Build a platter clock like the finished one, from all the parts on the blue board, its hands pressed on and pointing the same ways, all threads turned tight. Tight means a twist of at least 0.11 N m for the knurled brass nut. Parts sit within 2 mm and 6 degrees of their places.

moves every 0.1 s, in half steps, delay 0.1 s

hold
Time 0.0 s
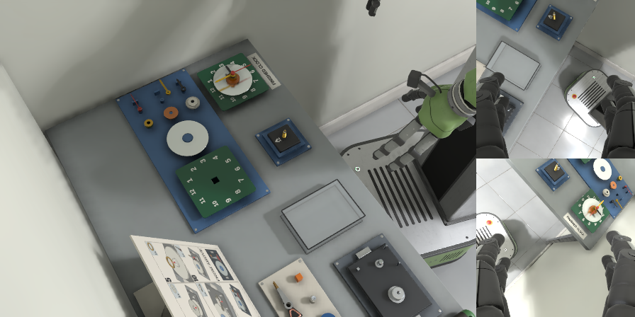C561 R553711473464585461407469519126t518426647i518574647m482574647r482426647e638701485 L574711385462591518547502588126t518574647i518426647m482426647r482574647e652699403

hold
Le496508498
Re496502502 Le490514495
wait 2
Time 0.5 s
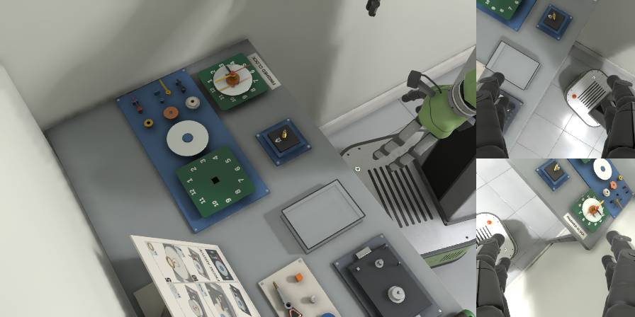C561 R553711473464585461407469519126t518426647i518574647m482574647r482426647e638701485 L574711385462591518547502588126t518574647i518426647m482426647r482574647e651700402

hold
hold
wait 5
B503500502
B513500507
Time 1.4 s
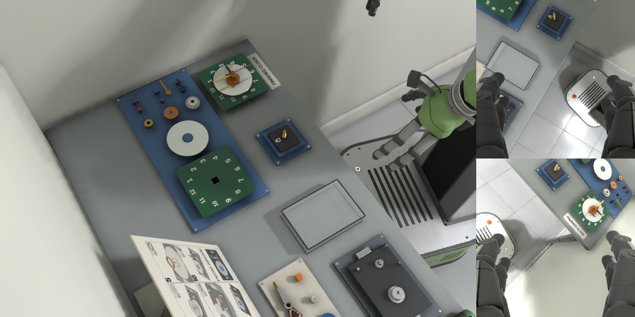C561 R553711473464585461407469519126t518426647i518574647m482574647r482426647e638701485 L574711385462591518547502588126t518574647i518426647m482426647r482574647e651701402

B527500514
B540500520
B548500524
B551500525
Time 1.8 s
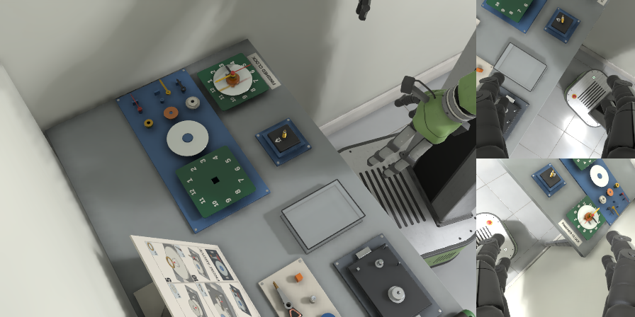C561 R544710467465584459406468516126t518426647i518574647m482574647r482426647e626701482 L568710380461591517544502590126t518574647i518426647m482426647r482574647e643701399

B550500524
B543500521
B531500517
B517500510
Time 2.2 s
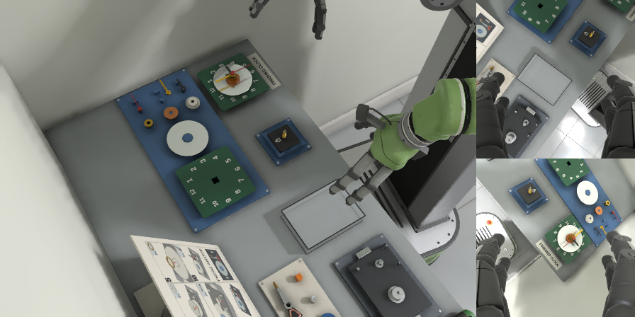C561 R520711452469585457405470509126t518426647i518574647m482574647r482426647e604701474 L550711367461591514538501593126t518574647i518426647m482426647r482574647e626701393

hold
hold
hold
hold
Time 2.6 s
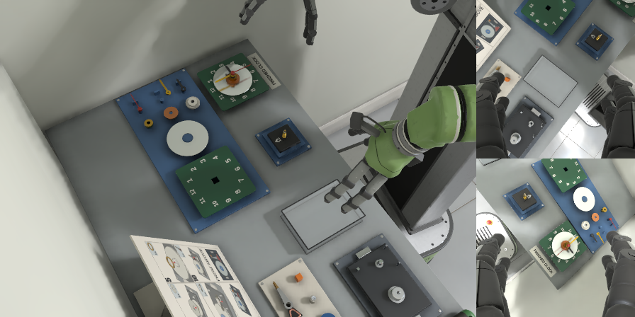C561 R517710449469585457405469507126t518426647i518574647m482574647r482426647e600701472 L549711365460591514536502593126t518574647i518426647m482426647r482574647e624701392

hold
hold
hold
hold
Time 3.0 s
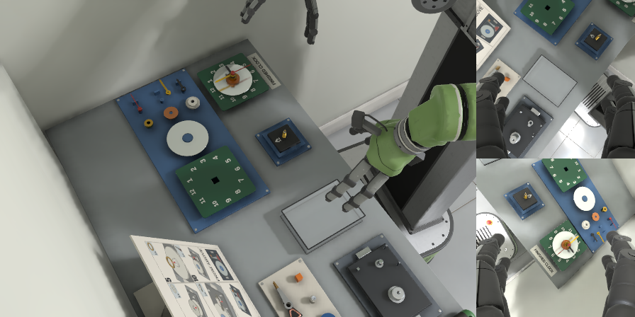C561 R517711449469585457405469507126t518426647i518574647m482574647r482426647e600701472 L549711365460591514536502593126t518574647i518426647m482426647r482574647e623701391

hold
R496498477
R485500452502496502500
R478502443508480510500
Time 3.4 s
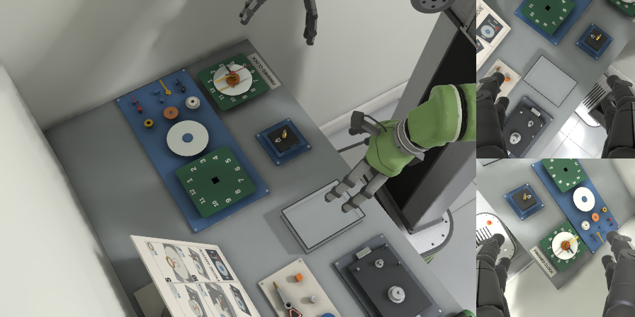C561 R516711447469585457405469507126t518426647i518574647m482574647r482426647e599702474 L549711365460591514536502593126t518574647i518426647m482426647r482574647e623701391

R478504447516460521500
R481506460524436535500
R488506477532416545500
R492506488538408548500
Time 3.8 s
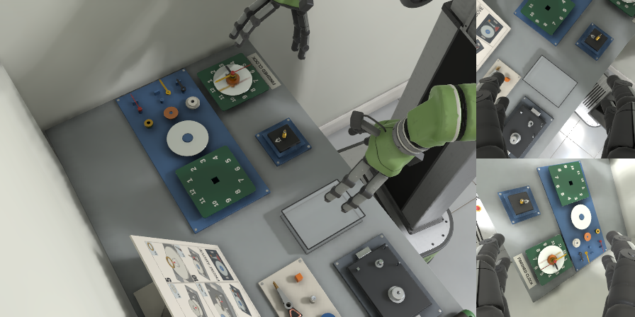C561 R512712436468585458414456476126t518426647i518574647m482574647r482426647e592704479 L549711365461591514536502593126t518574647i518426647m482426647r482574647e623701391

R492508490537408550500
R490508490538408548500e503494507
R488508488540408548500e499492506
R488508488541408549500e497494506
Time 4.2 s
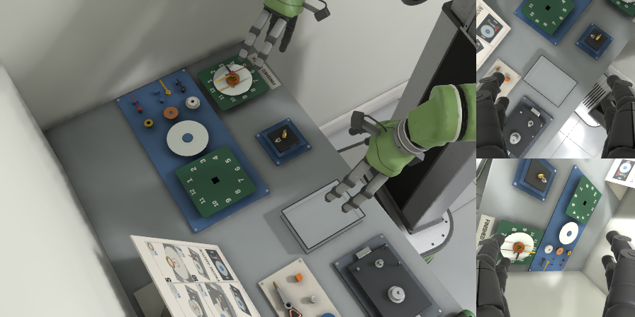C561 R510713434466585459471449419126t518426647i518574647m482574647r482426647e591703481 L549711365460591514536502593126t518574647i518426647m482426647r482574647e623701392

R488510488542406547500
R488508488542406547500
R490508488542408547500
R490508490542408545500
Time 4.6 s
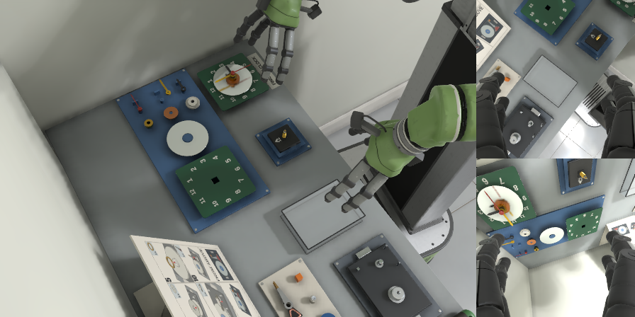C561 R507716431464585461547480414126t518426647i518574647m482574647r482426647e589702482 L549711365460591513536502593126t518574647i518426647m482426647r482574647e623700392

R490508490544408545500
R490510488544406545500
R490508488545406543500
R490508490545408543500
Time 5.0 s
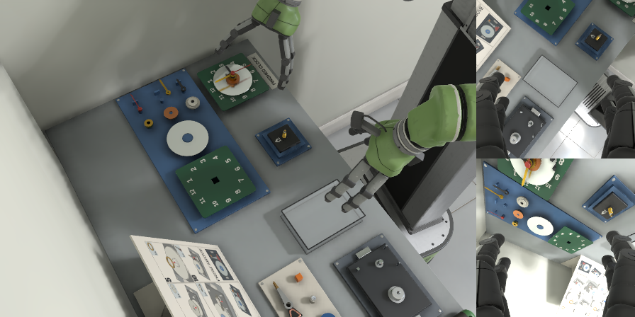C561 R504718428462585463591526466126t518426647i518574647m482574647r482426647e588702482 L549711365460591513536502593126t518574647i518426647m482426647r482574647e623700392

R490508488547408544500
R490508488547408544500
R490508488547408542500
R488508489547406542500
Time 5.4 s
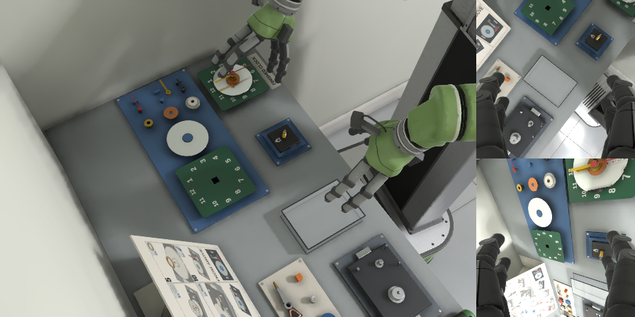C561 R502720426460585465574552542126t518426647i518574647m482574647r482426647e586701482 L549711365460591514536502593126t518574647i518426647m482426647r482574647e623700392

R488508489547408540500
R490508488549408540500
R490508488549408540500
R490508488548410538500
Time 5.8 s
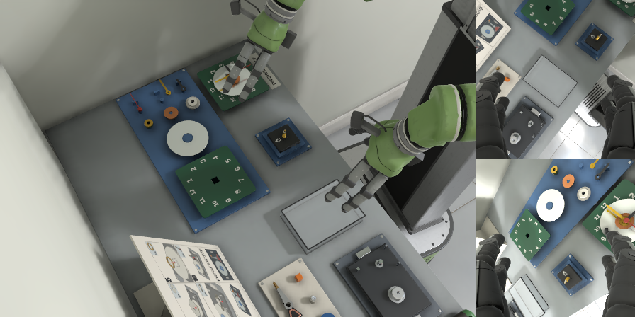C561 R499722423458585467510540591126t518426647i518574647m482574647r482426647e584700482 L549711365460591514536502593126t518574647i518426647m482426647r482574647e623700392

R490508490544416535500
R493506493535434527500
R497504495525456519500
R498500498512478511500
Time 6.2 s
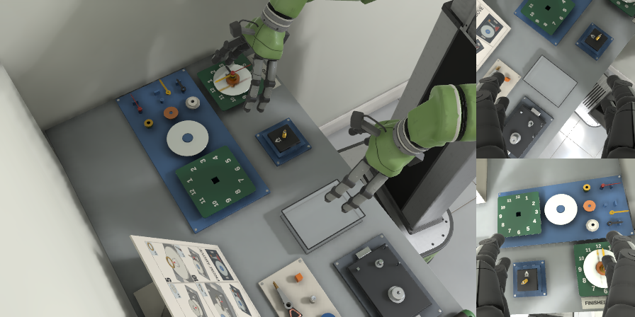C561 R497723421456584469449505586126t518426647i518574647m482574647r482426647e583700481 L549711365460591514536502593126t518574647i518426647m482426647r482574647e623700392

R500500500
hold
hold
hold
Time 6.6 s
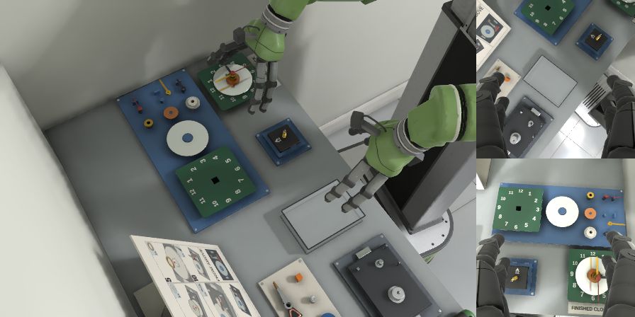C561 R496724421455584469440498580126t518426647i518574647m482574647r482426647e583700481 L549711365460591514536502593126t518574647i518426647m482426647r482574647e623700392

Rt500495498i500505498m500505498r500495498
Rt500486492i500515493m500515493r500485493
Rt500478485i500523486m500523486r500477486
Rt500478483i500523484m500523484r500477484
Ri500516487m500516487r500484487
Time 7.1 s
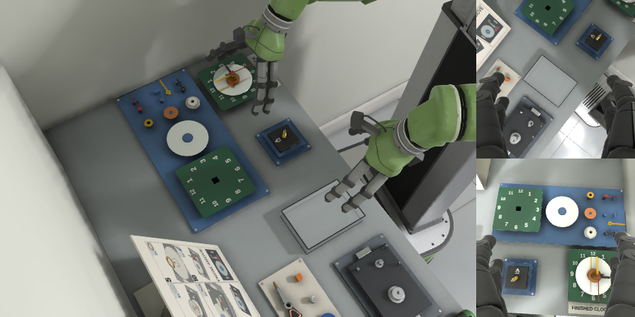C561 R496724421455584469440498580126t518413640i518586641m482586641r482414641e583700481 L549711365460591514536502593126t518574647i518426647m482426647r482574647e623700392

Ri500509493m500509493r500491493
hold
hold
R496506487496512491500t500503502i500497502m500497502r500503502
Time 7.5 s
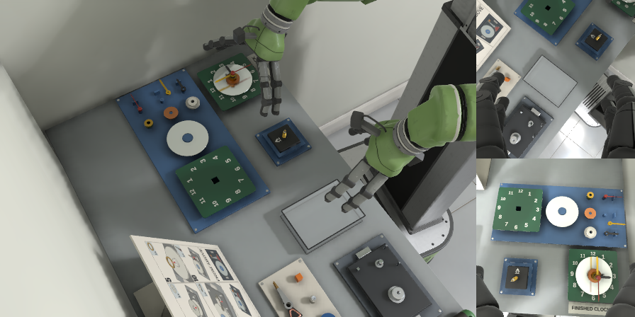C561 R496724421455584469440498580126t518399628i518602629m482602629r482398629e583700481 L549711365460591514536502593126t518574647i518426647m482426647r482574647e623700392

R493516472492528480500t500508507i500490506m500490506r500510506
R488526457490544469500t500512509i500487508m500487508r500513508
R482534444488556465500t500512509i500488507m500488507r500512507
R480536437489564463500t500512509i500489507m500489507r500511507
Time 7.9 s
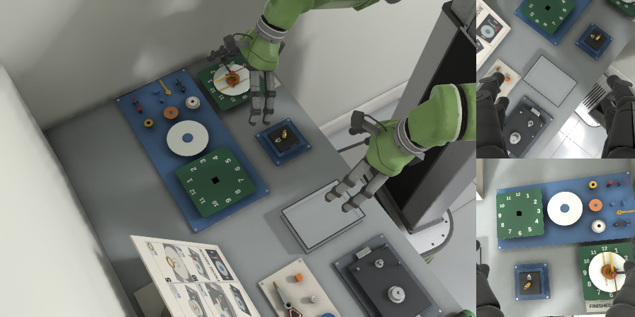C561 R495727415461588473457509590126t518406633i518594634m482594634r482406634e575700477 L549711365460591513536502593126t518574647i518426647m482426647r482574647e623700392

R482538435491568462500i500494504m500494504r500506504
R484538436495570464500t500503502i500495503m500495503r500505503
R484536438496570467500t500499499i500498501m500498501r500502501
R484536438498572469500t500510504i500483507m500483507r500517507
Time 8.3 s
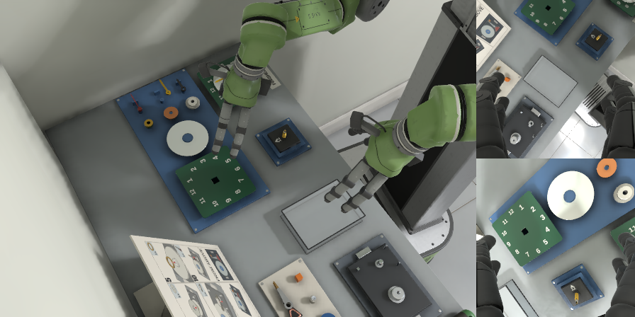C561 R491736402476596483510520597126t518417642i518585640m482585640r482415640e560699462 L549711364460591513536502593126t518574647i518426647m482426647r482574647e623700392

R482536437501572472500t500501501i500500501m500500501r500500501
R483536440505572474500t500507503i500489505m500489505r500511505
R485534442507568477500t500499500i500503500m500503500r500497500
R488526455505554483500t500498499i500503499m500503499r500497499
